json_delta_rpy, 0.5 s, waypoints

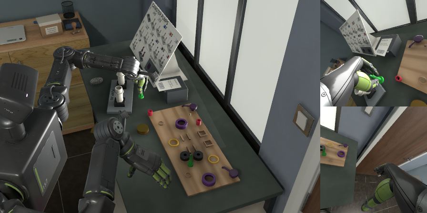R 426 -2 281, 0 0 -100, 100 0 0, 96, tips 15 -12 123, 21 106 124, 4 106 125, -13 107 122, -28 104 102. L 287 590 145, -7 2 -100, -17 -99 0, 3, tips 16 -36 124, 24 -54 125, 6 -55 125, -10 -40 60, -21 -40 55. Base. Camera 565 -705 1183, -11 75 -65, 99 15 0

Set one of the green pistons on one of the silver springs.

{"right": {"position": {"x": 0.2, "y": -0.1, "z": -0.1}, "rotation": {"roll": 0.1, "pitch": -0.1, "yaw": 0.0}}, "left": {"position": {"x": -102.4, "y": 33.2, "z": 32.2}, "rotation": {"roll": 0.4, "pitch": 3.1, "yaw": 0.0}, "grip": 0.00, "thumb": {"thumb_x": 0.5, "thumb_y": -6.7, "thumb_z": -1.9}, "index": {"index_x": -0.9, "index_y": 3.9, "index_z": -1.4}, "middle": {"middle_x": -0.2, "middle_y": 4.0, "middle_z": -1.9}, "ring": {"ring_x": -0.5, "ring_y": -1.3, "ring_z": -3.6}, "little": {"little_x": -0.3, "little_y": -1.4, "little_z": -3.7}}, "base": {"forward": -0.1, "left": 0.0, "turn_left": 0.0}}
